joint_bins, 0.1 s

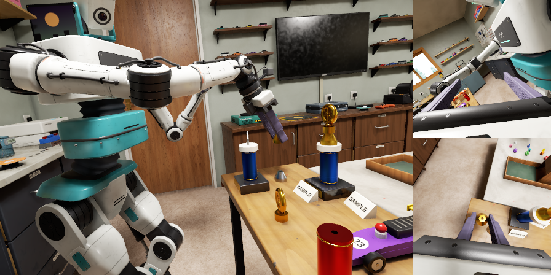R joints 77 -2 -75 65 55 -74 -145, 610 107 867, 42 24 -88, 49 -87 -1, 37. L joints 8 26 25 128 -57 94 -61, 302 146 1067, 0 -100 -7, -91 3 -40, 128. Torso joints 302. Camera 586 -629 1031, -28 94 -20, 96 27 -10

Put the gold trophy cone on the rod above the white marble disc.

134 139 128 147 134 120 136 49 128 128 128 128 128 128 128 255 128
